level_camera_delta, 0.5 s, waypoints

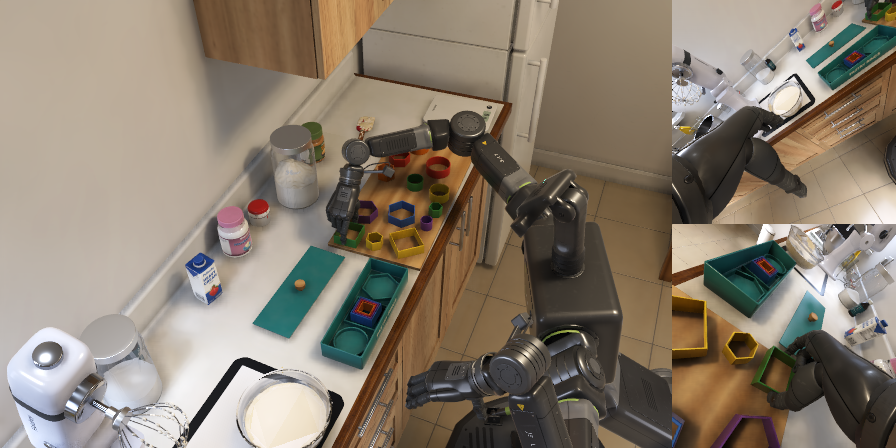R -44 1293 1334, 0 100 0, -41 0 -91, 40, tips 15 9 124, 15 86 126, 6 43 72, -10 40 64, -21 40 58. L 132 1048 640, 0 100 0, 90 0 -43, 96, tips 15 12 123, 21 -106 124, 4 -106 125, -13 -107 122, -28 -104 102. Base. Camera 1331, -4 69 73, 100 6 0

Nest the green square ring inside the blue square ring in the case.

R500480500500500500485t501515499i501485499m500500494r500500495l500500496 L500500500 B500500500
